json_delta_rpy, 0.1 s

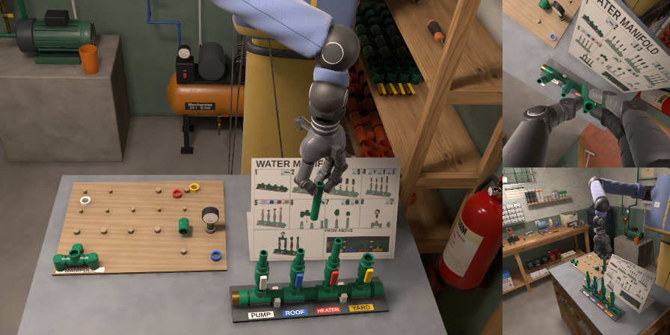R 809 80 1191, -4 5 -100, -65 76 7, 8, tips 0 -16 177, 15 14 178, -15 16 178. Base. Camera 1747 -44 2092, -73 -3 -68, -8 100 5

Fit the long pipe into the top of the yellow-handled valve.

{"arm": {"position": {"x": 7.7, "y": 22.4, "z": 3.7}, "grip": 0.00, "thumb": {"thumb_x": 0.0, "thumb_y": -1.7, "thumb_z": 0.2}, "index": {"index_x": 0.0, "index_y": 1.6, "index_z": 0.8}, "middle": {"middle_x": 0.0, "middle_y": 1.5, "middle_z": 0.2}}}
